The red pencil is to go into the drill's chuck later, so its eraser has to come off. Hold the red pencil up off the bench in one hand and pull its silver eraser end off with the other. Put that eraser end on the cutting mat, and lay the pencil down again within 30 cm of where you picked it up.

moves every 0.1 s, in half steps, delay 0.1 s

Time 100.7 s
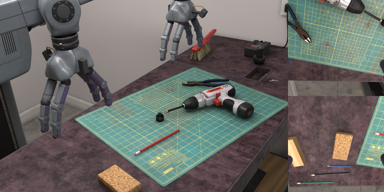C528 R453609439500600500562500578151t522413676i522587676m478587676r478413676e347559419 L529611543500600500438500422151t522588676i522412676m478412676r478588676e472562631

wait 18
Rt500501500i500499500m500499500r500501500 Lt500499500i500501500m500501500r500499500
Rt500509500i500491500m500491500r500509500 L499500496500498500500t500491500i500509500m500509500r500491500
Rt500512500i500488500m500488500r500512500 L497500493500496500500t500488500i500512500m500512500r500488500
Rt500511500i500489500m500489500r500511500 L495500487500492500500t500489500i500511500m500511500r500489500
Rt500508499i500490499m500490499r500510499 L494500481500488500500t500492500i500511500m500511500r500489500
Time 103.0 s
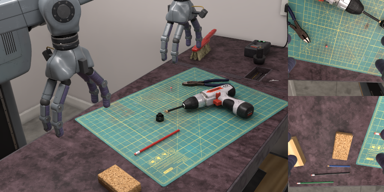C528 R453609439500600500562500578135t522423676i522577676m478577676r478423676e347559419 L529612542500600500439500420136t522577676i522423676m478423676r478577676e472562631

Rt500505500i500489500m500489500r500511500 L491498475500484500500t500495500i500511500m500511500r500489500
Rt500505500i500489500m500489500r500511500 L491498471500482500500t500495500i500511500m500511500r500489500
Rt500506500i500488500m500488500r500512500 L490500469500482500500t500494500i500511500m500511500r500489500
Rt500508500i500489500m500489500r500511500 L491500471500482500500t500493500i500511500m500511500r500489500
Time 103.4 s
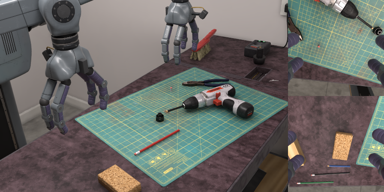C528 R453609439500600500562500578115t522430676i522564676m478564676r478436676e347559419 L527611536500600500450500413115t522570676i522435676m478435676r478565676e473560627

Rt500508500i500489500m500489500r500511500 L491500471500482500500t500492500i500511500m500511500r500489500
Rt500508500i500488500m500488500r500512500 L491500471500480500500t500492500i500511500m500511500r500489500
Rt500509500i500488497m500488497r500512497 L491500471500482500500t500491499i500512498m500512498r500488498
Rt500509500i500488492m500488492r500512492 L491500471500482500500t500491500i500512493m500512493r500488493
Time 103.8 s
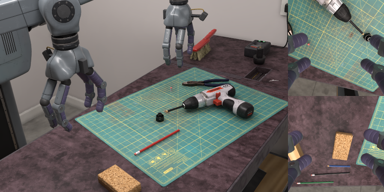C528 R453609439500600500562500578091t522440676i522550676m478550676r478450676e347559419 L525611530500600500463500407092t522560676i522448676m478448676r478552676e475559623

Rt500509500i500488485m500488485r500512485 L489500472500482500500t500491500i500512487m500512487r500488487
Rt500509500i500488483m500488483r500512483 L491500471500482498500t500491500i500513482m500513482r500487482
Rt500512492i500489488m500489488r500510488 L491500471498482498500t500489493i500511487m500511487r500489487
Rt500512487i500490494m500490494r500510494 L491498471498482500500t500488488i500510493m500510493r500490493
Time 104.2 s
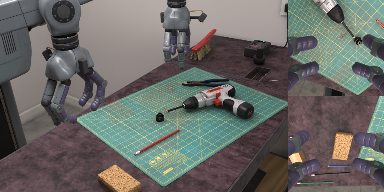C528 R453609439500600500562500578062t522452676i522533659m478533659r478467659e347559419 L523612523500600500477500403063t522548676i522466660m478466660r478534660e476558618

Rt500512482i500491498m500491498r500509498 L491498471500482500500t500488483i500509498m500509498r500491498e504488477
Rt500511487i500494499m500494499r500506499 L491500471500482500500t500488486i500506499m500506499r500494499e502484477
Rt500509493i500495500m500495500r500505500 L491500471500482500500t500491491i500506499m500506499r500494499e502492479
Rt500507498i500495500m500495500r500505500 L491500471500482500500t500493497i500505500m500505500r500495500
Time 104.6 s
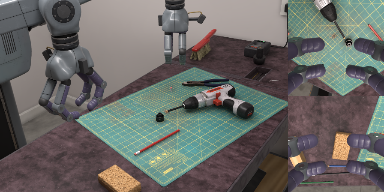C528 R453610438500600500563500578036t522469657i522524656m478524656r478476656e347559419 L521611517500600500491500400037t522532657i522475656m478475656r478525656e477556613

Rt500505499 L491500471500482500500t500495500
Rt500505500 L491500471500482500500t500495500i500502500m500502500r500498500
Rt500503500r500501500 L491500471500482500500t500497500
Rt500504499i500496498m500496498r500504498 L490498469498482500500t500496499i500504498m500504498r500496498
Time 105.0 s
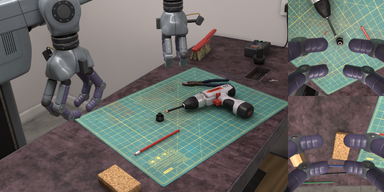C528 R453609439500600500562500578025t522476656i522520656m478520656r478480656e347559419 L519612510500600501505501400026t522525656i522480656m478480656r478521656e478555608

Rt500503500i500500501m500500501r500501500 L491498471498482498500t500497500i500500499m500500499r500500499
Rt500503499i500497499m500497499r500504499 L491500471500482498500t500498499i500502499m500502499r500498499
Rt500502500i500502501m500502501r500498501 L491500471500482500500t500498500i500498501m500498501r500502501
L491500471500482500500
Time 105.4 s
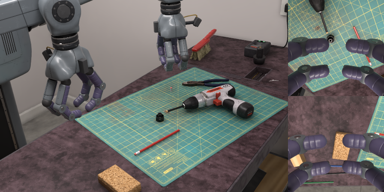C528 R453609439500600500562500578020t522479655i522518656m478518656r478483655e347559419 L517612504500600500519500402021t522522655i522481655m478481655r478519655e479554603

L489506472500482500500
L491512471500482500500
L491522471500482500500
L491534471498482500500
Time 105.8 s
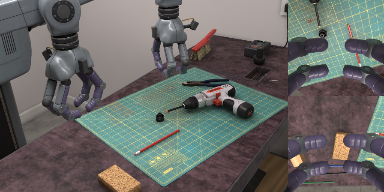C528 R453609439500600500562500578020t522480656i522520656m478520656r478480656e347559419 L515613497500600500533500406022t522520656i522480656m478480656r478520656e479554597

L491542471498482500500e502504479
L491548471500482500500
L491548471500482500500
L491550471500482500500
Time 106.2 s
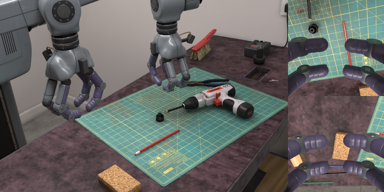C528 R453609439500600500562500578021t522480656i522520656m478520656r478480656e347559419 L513623491500600500546501411022t522520656i522480656m478480656r478520656e480555592

L491550471500482498500
L491548473498482498500
L491548475498484500500
L494550479500486500500
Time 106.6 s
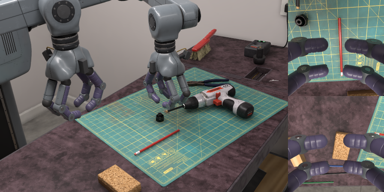C528 R453610438500600500562500578021t522480656i522520656m478520656r478480656e347559419 L511634484500600500558500419022t522520656i522480656m478480656r478520656e480559586

L495550485500490500500
L496548491500494500500
L497550496
L500548500
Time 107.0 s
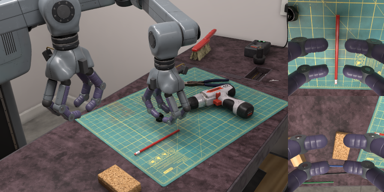C528 R453610438500600500562500578021t522480656i522520656m478520656r478480656e347559419 L510645481500600501563501423022t522520656i522480656m478480656r478520656e481563582

L500544500
L500536500
L500526500
L500514500e500498498
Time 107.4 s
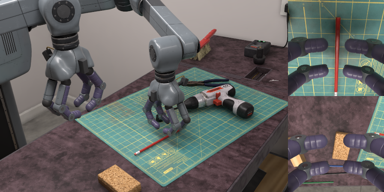C528 R453610438500600500562500578021t522480656i522520656m478520656r478480656e347559419 L510655481500600501563501423022t522520656i522480656m478480656r478520656e481567581

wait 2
L500500500
L500500500
hold
L500504500
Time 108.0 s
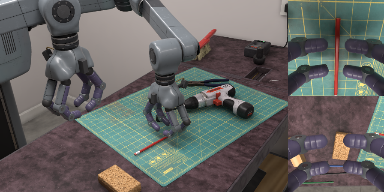C528 R453610439500600500562500578021t522480656i522520656m478520656r478480656e347559419 L510656481500600500563501423022t522520656i522480656m478480656r478520656e481567580

L500508500
L500510498
L500512498498500498500
L500512500
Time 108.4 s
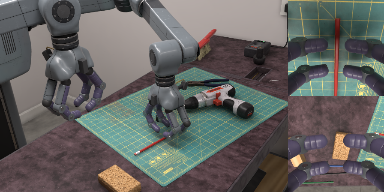C528 R453609439500600500562500578021t522480656i522520656m478520656r478480656e347559419 L510658481500600500563500423022t522520656i522480656m478480656r478520656e481567580

L500510500
L500510498
L498510500
L500510500
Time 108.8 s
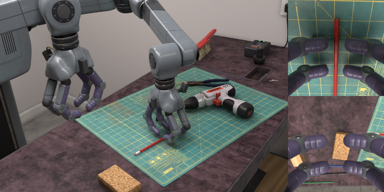C528 R453609439500600500562500578021t522480656i522520656m478520656r478480656e347559419 L510660481500600499563499423022t522520656i522480656m478480656r478520656e482568580

L500510500
L500510500
L500510500
L500512500
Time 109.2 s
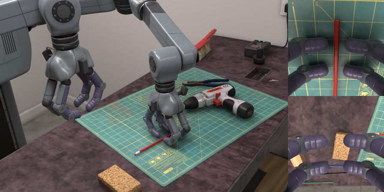C528 R453609439500600500562500578021t522480656i522520656m478520656r478480656e347559419 L510663481500600499563499423022t522520656i522480656m478480656r478520656e482569580

L500512500
L500500500
hold
hold
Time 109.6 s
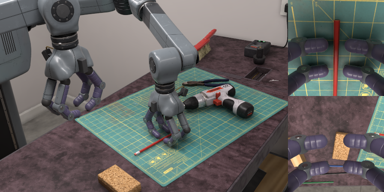C528 R452609439500600500562500578021t522480656i522520656m478520656r478480656e347559419 L510663481500600499563499423022t522520656i522480655m478480656r478520656e482570579

hold
hold
hold
Lt500497500i500503500m500503500r500497500
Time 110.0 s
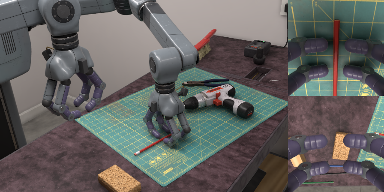C528 R453609439500600500563500578021t522480656i522520656m478520656r478480656e347559419 L510663481500600499563499423022t522520656i522480656m478480656r478520656e482570580

Lt500495500i500505500m500505500r500495500
hold
Lt500496500i500505500m500505500r500495500
Li500504500m500505500r500495500
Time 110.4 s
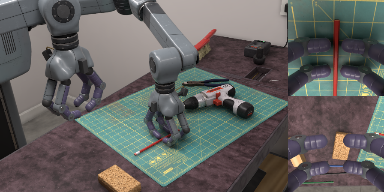C528 R453609439500600500562500578021t522480656i522520656m478520656r478480656e347559419 L510663481500600499563499423013t522516655i522484655m478484656r478516656e482570580

Lt500497500i500504500r500495500
Lt500497500i500504500m500505500r500495500
Lt500496500i500504500m500505500r500495500
Lt500496500i500504500r500495500
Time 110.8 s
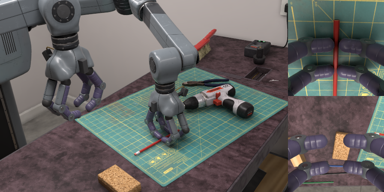C528 R453609439500600500562500578021t522480656i522520656m478520656r478480656e347559419 L510663481500600499563499423005t522512656i522488655m478489656r478511656e482570580

Lt500496500i500500501m500499500r500501500
Lt500499499i500503499m500503498r500496498
Lt500499498i500505497m500506496r500494496
L498502502t500498498i500506497m500507497
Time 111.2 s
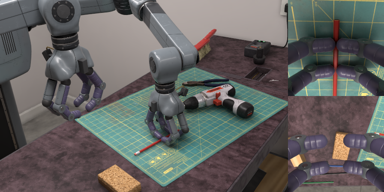C528 R453609439500600500562500578021t522480656i522520656m478520656r478480656e347559419 L510663481500600499563499423001t522510656i522489656m478489656r478510656e482570580

R503500507504500497500 L498496502t500498499r500494497
R507500517507500495500 L500490500
R512500530514500489500 L500476498t500497499i500506497m500507497r500493497
R519500545521500482500 L500464502t500497498r500492496
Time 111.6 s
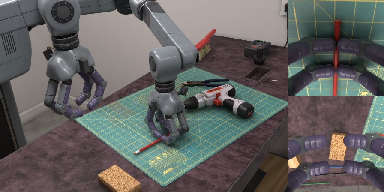C528 R454610441503600504562495578021t522480656i522520656m478520656r478480656e347560418 L510662481500600499563499423000t522510655i522490656m478490656r478510656e482569580

R525500558527500479500 L495450515500498500500t500496498i500507496m500508496
R529498568532500476500e484526491 L486440533500496500500i500508495m500509495r500491495
R530500572534500473500e478526490 L478436555497494505500
R530500572533500471500e478530490 L471438573494492509500t500495497i500509494m500510494r500489494
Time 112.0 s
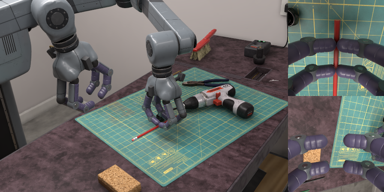C528 R461609455519595525560469574021t522480656i522520656m478520656r478480656e344565417 L508650486500600499565499424000t522510655i522490656m478490656r478510656e482565586

R532502571533500471500 L470446581485488519500
R532504571534500473500 L473456582479488526500t500494496i500511493m500512493r500488493
R531504569532500474500 L475474582471488532500e475524629
R531502565532500476500 L474486578468488536500t500493495i500512492m500513492r500486492
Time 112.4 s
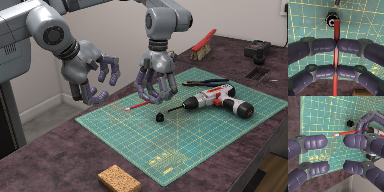C528 R468609472537580546550441563021t522480656i522520656m478520656r478480656e340572415 L501639503487598485571499430000t522510655i522490656m478490656r478510656e480565611

R528504564530500476500 L475494572468488535500
R530508562526500477500e502536502 L478500565469490530500t500492495i500514491m500514491r500485491
R529516556519500482500e509528502 L483502550476492523500
R527520548514500489500e515524503 L490502532485494515500i500515490m500516490r500484490
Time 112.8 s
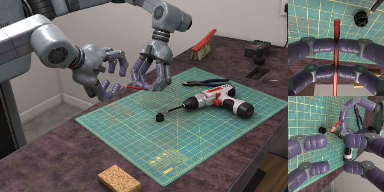C528 R475610486549562561539422549021t522480656i522520656m478520656r478480656e339580414 L495637517468586460577499436000t522510655i522490656m478490656r478510656e471573636

R528528542e528518507 L495502515492498510500t500491494r500483489
R529532535504500497500e534514510 L499502504i500516489m500517489r500482489
R527530534e530510509
R521524527 Lt500490493i500518488m500518488r500481488
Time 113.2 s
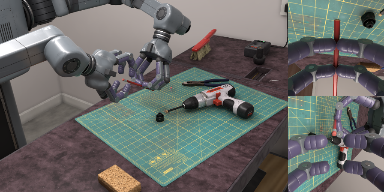C528 R482616495551557564536418545021t522480656i522520656m478520656r478480656e345584416 L494637520464582455578500438000t522510655i522490656m478490656r478510656e467576643

R514514520 Lt500489493m500519487r500480487
R507510513 Li500519487m500520487
R503506504
Lt500488492i500520486m500521486r500478486
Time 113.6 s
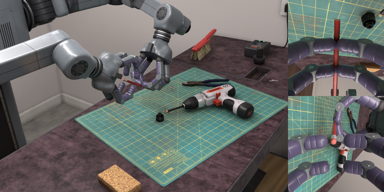C528 R484619499551557564536418545021t522480656i522520656m478520656r478480656e350586417 L494637520464582455578500438000t522509655i522490656m478490656r478510656e467576643

Lt500488491i500521485m500522485r500478485
hold
Rt500502500i500498500m500498500r500502500 Lt500487491i500522484m500523484r500477484
R500500500t500505500i500495500m500495500r500505500
R500502500
Rt500504500i500495500m500495500r500505500
Rt500503500i500495500m500495500r500505500
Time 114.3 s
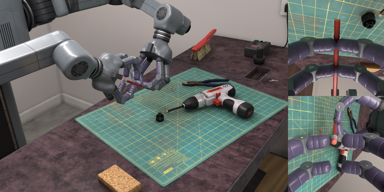C528 R485620499551557564536418545013t522484656i522516656m478516656r478484656e350586417 L494637520464582455578500437000t522509655i522490656m478491656r478510656e467576643

Rt500503500i500495500m500495500r500505500
Rt500503500i500495500m500495500r500505500
Rt500498500i500498500m500495500r500505500
Ri500500499m500495500r500505500
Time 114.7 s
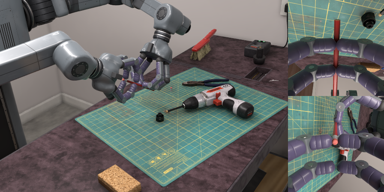C528 R485620499551557564536418545005t522487656i522512656m478511656r478489656e350586417 L494637520464582455578500437000t522509655i522491656m478491656r478510656e467576643

Rt500503498i500494496m500495497r500504497
Rt500510495i500486492m500489492r500511492
Rt500514492i500480488m500483487r500517487
Ri500481488m500483488
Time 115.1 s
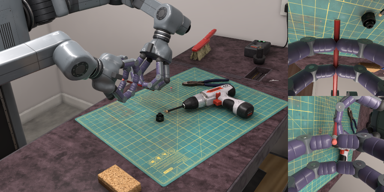C528 R485620499551557564536418545003t522487655i522509655m478507655r478493655e350586417 L494637520464582455578500437000t522509655i522491656m478491656r478510656e467576643

Rt500513492i500480487r500517489
Rm500483489
hold
R498498498
R495496497
R493494495
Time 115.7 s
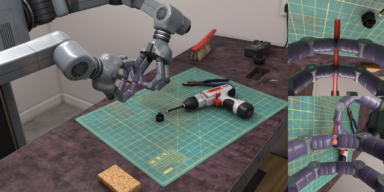C528 R485620499551557564536418544002t522488655i522509656m478507654r478493654e350586417 L494637520464582455578500437000t522509655i522491656m478490656r478510656e467576643

R491494496
R491492494
R493492493
R493494495
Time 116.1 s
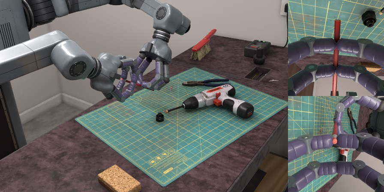C528 R483619499551557564536418544002t522488656i522509656m478507654r478493654e348586417 L493637520464582455578500437000t522509655i522491656m478490656r478509656e467576643

R493494495
R495494495
hold
hold
R497492496489498508500
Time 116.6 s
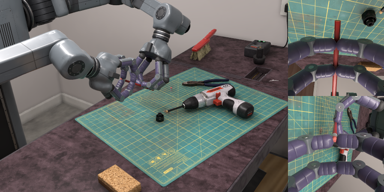C528 R483619498552557564536418544002t522488656i522509657m478507654r478493654e348586417 L493637520464582455577500437000t522509655i522491656m478490656r478509656e467576642

R497490496482498514500
R495492497497500505500
R493498495515500491500
R492502489521500484500e462536491
